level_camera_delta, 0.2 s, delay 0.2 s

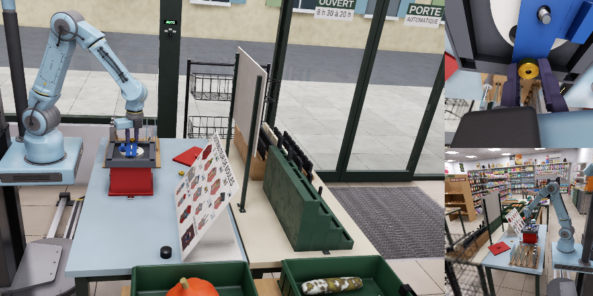R -292 644 1423, 0 100 0, -84 0 -54, 22. Base. Camera 1625, 4 42 91, 100 -9 0

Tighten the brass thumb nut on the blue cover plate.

R503500498501539500478 B500500500
